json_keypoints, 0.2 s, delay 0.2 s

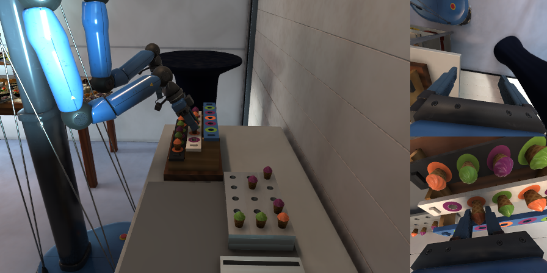R 485 -20 169, 52 1 -85, -1 100 0, 31. L 283 442 148, 15 1 -99, 0 100 1, 94. Base. Camera 540 -1088 638, -1 90 -44, 100 2 1
{"right": {"points": [422.1, -20.5, 271.4, 485.1, -45.3, 169.2, 484.7, 5.5, 169.2]}, "left": {"points": [265.0, 441.6, 266.3, 282.6, 499.3, 147.9, 282.5, 385.3, 147.3]}, "base": [0.0, 0.0, 0.000]}

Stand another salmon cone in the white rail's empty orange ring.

{"right": {"points": [422.4, -20.2, 264.8, 485.5, -50.8, 162.5, 485.0, 11.9, 162.6]}, "left": {"points": [265.2, 441.6, 266.2, 282.7, 499.2, 147.8, 282.7, 385.2, 147.2]}, "base": [0.0, 0.1, 0.000]}
